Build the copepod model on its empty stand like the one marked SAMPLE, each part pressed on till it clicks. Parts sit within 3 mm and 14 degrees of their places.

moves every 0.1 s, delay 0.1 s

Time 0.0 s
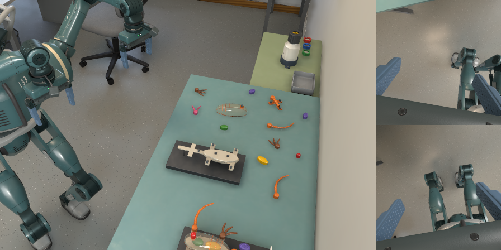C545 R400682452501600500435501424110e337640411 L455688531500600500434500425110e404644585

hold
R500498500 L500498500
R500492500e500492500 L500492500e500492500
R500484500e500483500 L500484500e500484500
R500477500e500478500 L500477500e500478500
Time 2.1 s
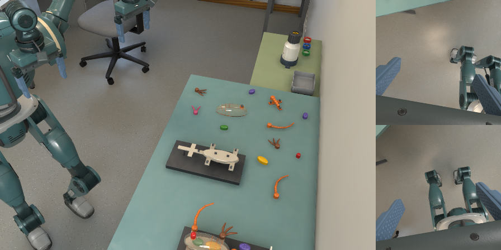C545 R400655452501600501435501424110e337613411 L455661531500600500434500425110e404617585

B503505500
B506510500
B510514500
B513518499
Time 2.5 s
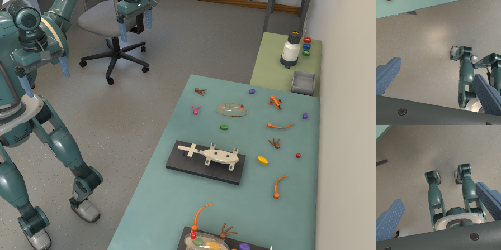C545 R404655453501600501435501424110e342613412 L459661532500600500434500425110e408617587

B515522499
B516526499
B518529500
B521532500
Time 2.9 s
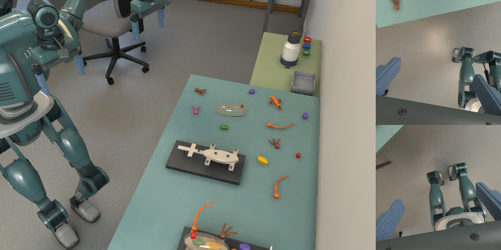C545 R416655457501600501434501425110e353613415 L471661535500600500434500425110e421617590

B523535499
B524537499
B524537499
B525538499
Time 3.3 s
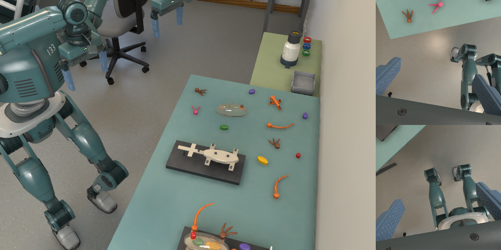C545 R434655461501600500434501425110e371613420 L489661540500600500434500425110e438617595

B526539499
B526539499
B525538499
B523537499
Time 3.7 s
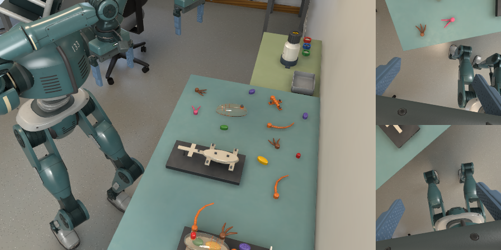C545 R452655466501600500434501425110e389613425 L508661545500600500433500425110e458617600

B523535500
B521532500
B520530499
B517527499
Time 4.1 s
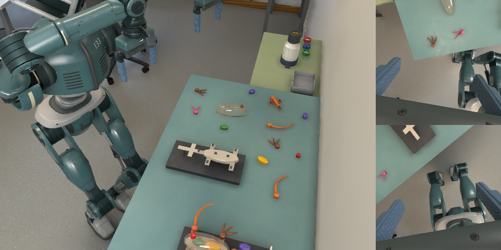C545 R469655471501600501434501425110e406613430 L525661549500600500433500426110e474617604

B515523500
B513520500
B510516499
B507511499
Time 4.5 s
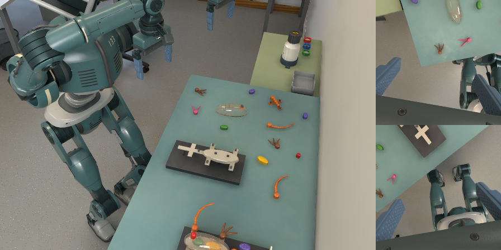C545 R479655474501600500434501425110e416613433 L535661552500600500433500426110e484617607

B505507500
hold
hold
hold
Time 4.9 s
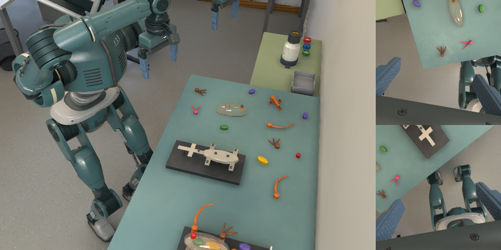C545 R481655474501600500434501425110e418613433 L537661552500600500433500426110e486617607

hold
hold
L500501501499500500460
L498503503494501498460
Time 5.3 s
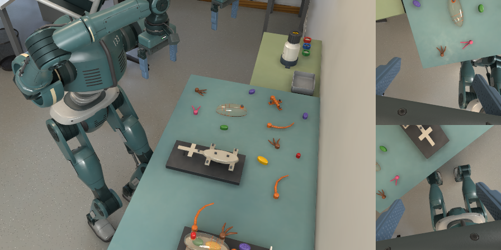C545 R480655474501600501434501425110e418613433 L536661553500600499433499426102e486617608

L497507504488503496460
L496512502482505493460e489537535
L495516498477508491460e483543536
L495523488472512491460e483550534
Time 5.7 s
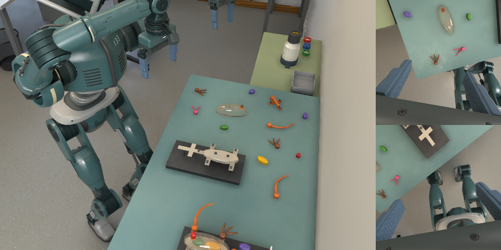C545 R481655474501600501434501425110e418613433 L535666553508597475427488432071e482632621

L496528479470516492464e486551528
L498532469471519495500e498544517
L501537460474523498500
L504539453481525500500
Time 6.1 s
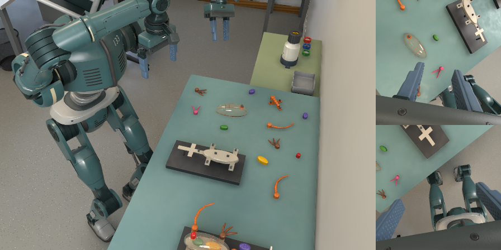C545 R480654474501600501434501425110e418613433 L533679540501577436411472464035e481651629

L505539449488525500500
L505538449497525499500
L504537450505525497500
L504538453515524494500
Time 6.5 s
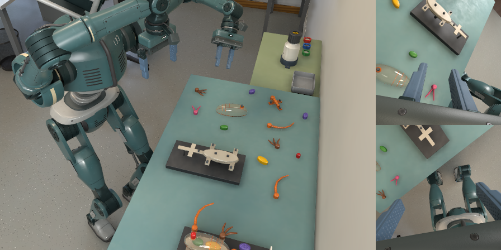C545 R480655474501600500434501425110e418613433 L535695519477572435404471501035e506664617

L505538457525521489500
L507533465532516483500e550529424
L508524475534511480500
L507514487530506480500
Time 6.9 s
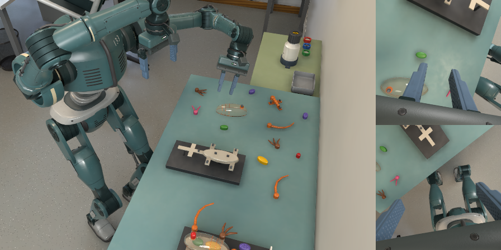C545 R481655474501600500434501425110e418613433 L538709504483596476402487517035e527677587

L505509493523503483500
L504504497514501489500
L502502499507500495500
hold
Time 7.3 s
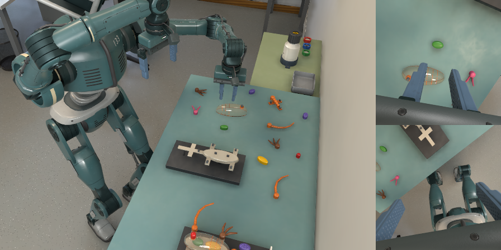C545 R480655474501600500434501425110e418613433 L539711502500600500402500519035e531677574

hold
hold
L500505500499508500500
L500512500499517500500
L500519500500527500500
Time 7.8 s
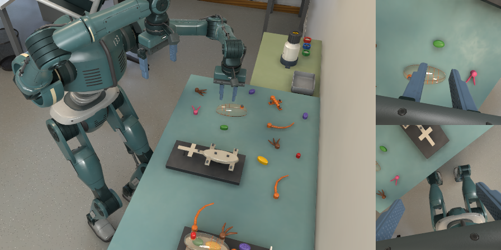C545 R480655474501600501434501425110e418613433 L539713502500600499403500526035e530678575

L500524499500534500500
L499529498500542500500
L500532498500547500500
L500534499500549500500
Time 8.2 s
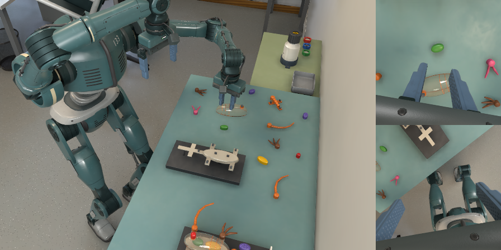C545 R480655474501600501434501425110e418613433 L539724501500600500430500571035e530682575

L500534499499549500500e498507502
L499532499499545500500e499504501
L500529499500539500500e499506500
L500524499500527500500
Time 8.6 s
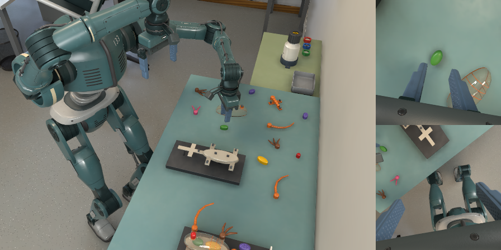C545 R480655474501600500434501425110e418613433 L539738501499600500490500600035e529685575

L500519499499516500500
L500510500
L500503500
hold
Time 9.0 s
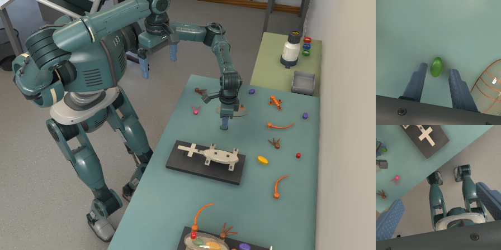C545 R480655474501600501434501425110e418613433 L539744500499600499511501599035e529686576

hold
L500506499501501499500
L500511497501501499492
L500510497
L500506499
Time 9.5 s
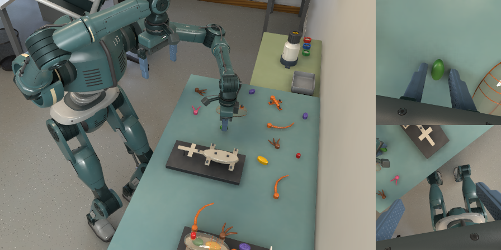C545 R481655474501600501434501425110e418613433 L539748500500600500512500599027e529688574

L500503500500500499500
hold
hold
L500500500500500500482
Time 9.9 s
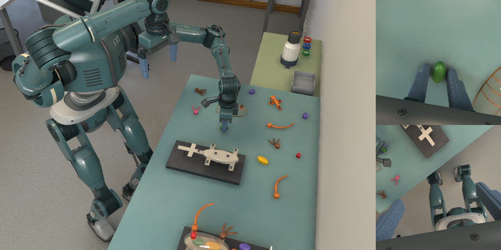C545 R480655474501600500434501425110e418613433 L539748500501600500512500599027e529688574

hold
hold
hold
hold
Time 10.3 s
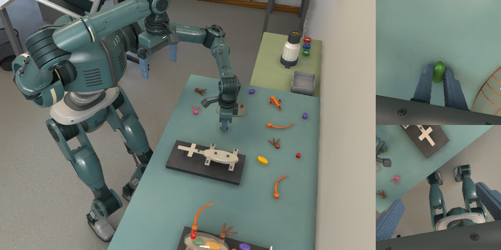C545 R480655474501600500434501425110e418613433 L539748500501600500512500599017e529688574

hold
L500493499
L500485497
L500477488500501500500
L499474478500503501500
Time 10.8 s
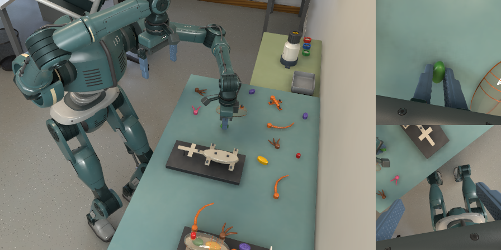C545 R480655474501600500434501425110e418613433 L539743498501600500512500599017e529687572

L499473465500504501500
L499474457500504500500
L499475452500505500500
L499476450499505500500
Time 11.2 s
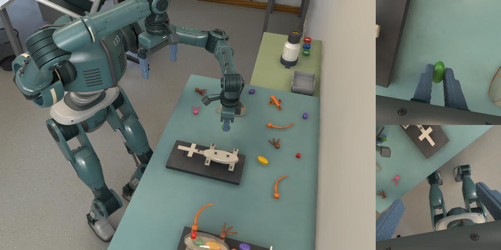C545 R480655474501600500434501425110e418613433 L538732481500600501518499598017e531684555

L499479449499506500500
L499483448500506499500
L499491450500505499500
L499500456499504500500
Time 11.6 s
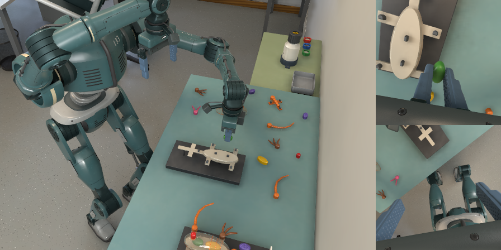C545 R480655474501600500434501425110e418613433 L537725459500600501526499597017e528680533

L500508469499503500500
L501511482
L501508492
hold
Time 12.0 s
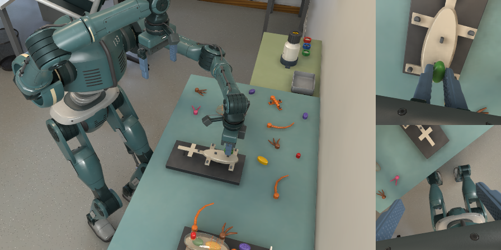C545 R480655474501600500434501425110e418613433 L537728450500600500529500596017e524680524

L500501500500501500500
hold
hold
hold
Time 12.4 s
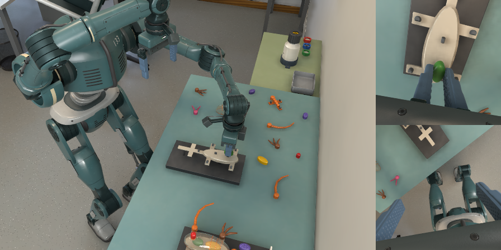C545 R480655474501600500434501425110e418613433 L537728450500600500530500595017e524680524

L499501498500498499500
L499502497
L499502497500498499500
L499502499e500498500
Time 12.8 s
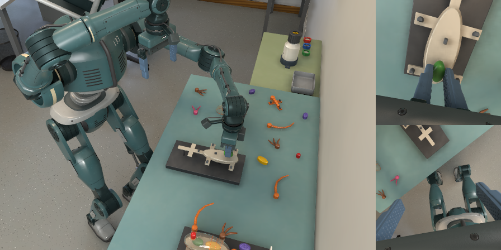C545 R480655474501600501434501425110e418613433 L537729449501600500527500596017e523681523

L499503500e501497501
L499504501e501500501
L499505500
L499506499
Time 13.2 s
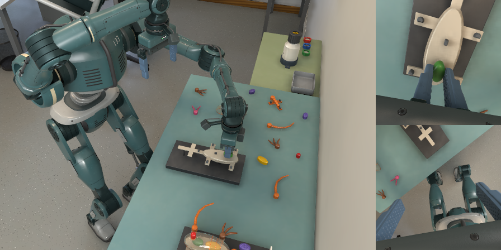C545 R481655474501600501434501425110e418613433 L537730449501600500527499596017e524680523

L499508500
L499510500
L498514501
L498519502
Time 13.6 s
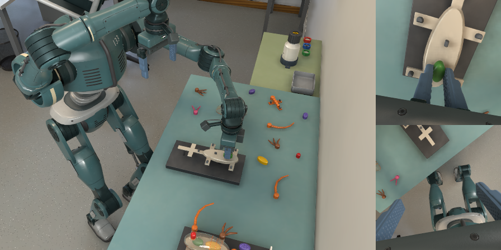C545 R480654474501600500434501425110e418613433 L537731449502600500527500596017e524681524

L497523502
L497526503
L497527503
hold
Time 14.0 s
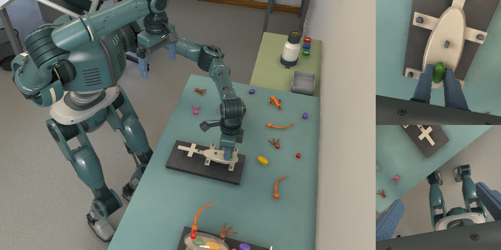C545 R480654474501600500434501425110e418613433 L536732449503600498527501596018e524682524

L497522503
hold
L497520503
L498514502503501503500
L498507501504501504500
L499502501503501504500
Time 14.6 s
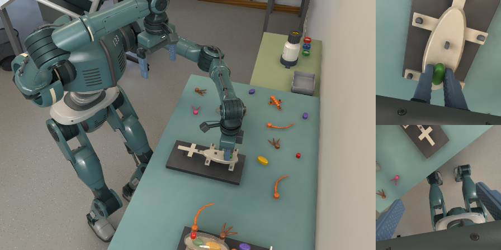C545 R480655474501600500434501425110e418613433 L536733449502600500527499596017e523682523

L499499501
L499498501
hold
hold
L499497500500500500500
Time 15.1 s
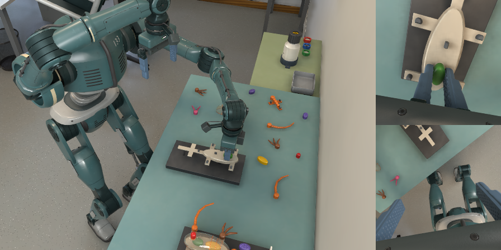C545 R481654474501600501434501425110e418613433 L536733449499600501528499596017e523682523

L499496500500500499500
hold
hold
L499499500500500500500
hold
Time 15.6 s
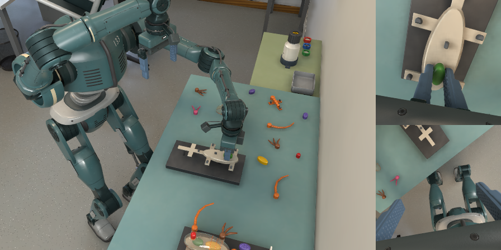C545 R481655474501600501434501425110e418613433 L536733449500600501527499596017e523682523

hold
hold
L500500500
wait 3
L500500500500500500510
hold
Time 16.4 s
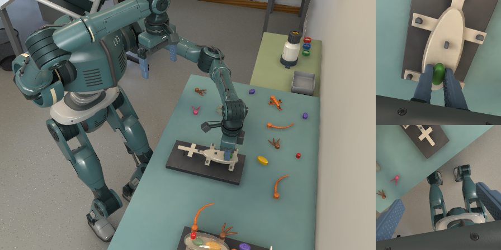C545 R480655474501600500434501425110e418613433 L536733449500600501527499596019e523682523

hold
R497504497 L500495500
R492510493 L499487501
R486517487 L502480507500496500500
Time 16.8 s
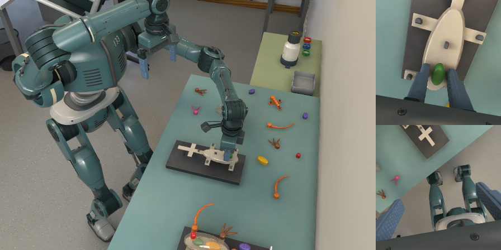C545 R480656473501600500434501425110e416613431 L536731449500600501527499596027e524681523

R481524483 L509477517501490500509
R478531479 L519483531501481500500
R475537476e476512472 L528492545500472500500
R474539475e475513473 L533500554500466500500
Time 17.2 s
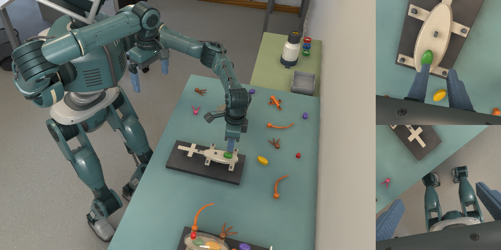C545 R471667465501600500434501425110e408618420 L542723459500600501507499600027e528679534

R474539476e476515475 L533504555500465500500
R474541476500500501500e477518476 L533506555500465500500
R475541477e478519478 L532507554500466500500
R475541478e478520480 L534508555500465501500
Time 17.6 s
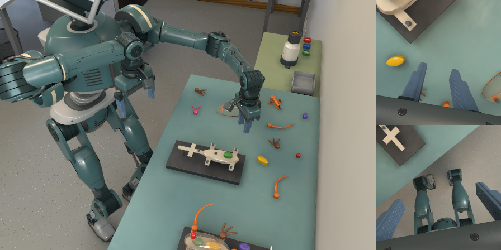C545 R459686454500600500434501425110e397625410 L558725485500600500452500588036e532681554

R476541479e478521481 L533509554500465501500
R478540480e480521484 L533510554501465500500
R480536482e482519487 L533511554501466500500
R485528486e486515490 L532512553500467500500
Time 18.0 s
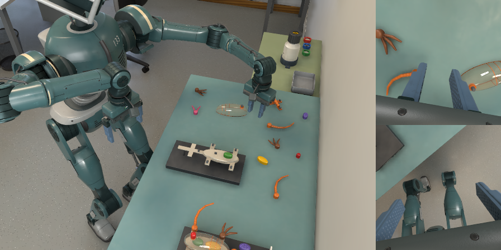C545 R451701446500600500433501425110e388634403 L571729505499600501418499558036e531682569

R489521489e489511493 L532514552500467500500
R493513493 L532515553500466500500
R497505497 L532516552500467500500
L531515550500469499500
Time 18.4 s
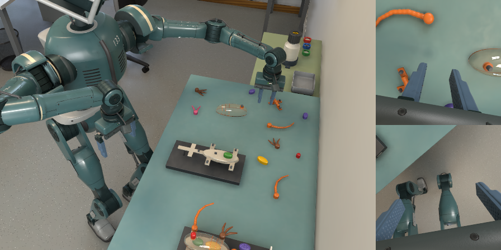C545 R446709442500600500434501425110e385637401 L585735527499600500401499512036e529682578

L526515543501473499500
L521514533501478500500
L514515521500486500500
L507511511500493499500
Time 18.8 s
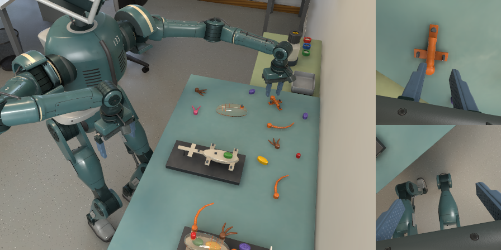C545 R446709442500600500433500425110e385637401 L595741543499600500403499475036e529683578

L502505504
hold
hold
L500500500
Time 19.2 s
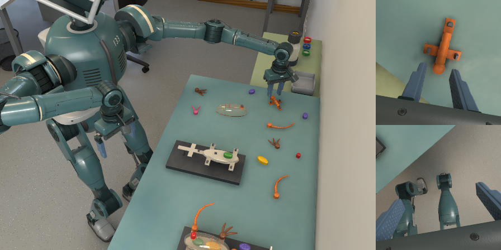C545 R446709442500600500433500425110e385637401 L596743545500600500404500472036e529684578

hold
L500502500
L499509501
L499515502500500500492
L499513501
